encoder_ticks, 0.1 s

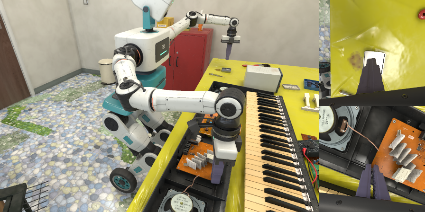R joints 79 59 -63 56 -105 101 163, 519 -541 36, 1 0 -100, -21 98 0, 6. L joints -43 120 26 59 119 -84 89, 458 602 94, 0 0 -100, 97 25 0, 0. Torso joints 193. Base. Camera 506 -974 516, -32 81 -50, 93 36 0
2945,2714,1331,2688,858,3195,3900,6,1555,3411,2348,2716,3403,1089,3065,0,193,0,0,2048

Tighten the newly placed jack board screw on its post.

2941,2713,1334,2686,859,3192,3936,0,1554,3411,2348,2715,3403,1089,3065,0,192,0,0,2048
